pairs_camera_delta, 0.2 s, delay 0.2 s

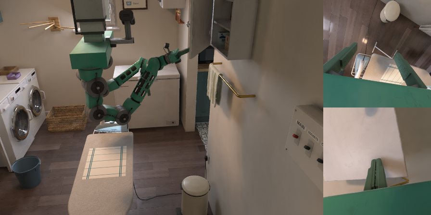R 179 -344 1511, 88 -33 -33, -17 45 -88, 0. L -113 -124 2130, 16 91 37, 24 33 -91, 104. Base. Camera 2047, -2 -89 -45

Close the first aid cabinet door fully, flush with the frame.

R: position x=+74 y=+13 z=-28 rotation rx=+0.0 ry=-0.1 rz=+0.1 | L: position x=+0 y=+0 z=+0 rotation rx=+0.0 ry=+0.0 rz=+0.0 | base forward=+0 left=+0 turn_left=+0.0
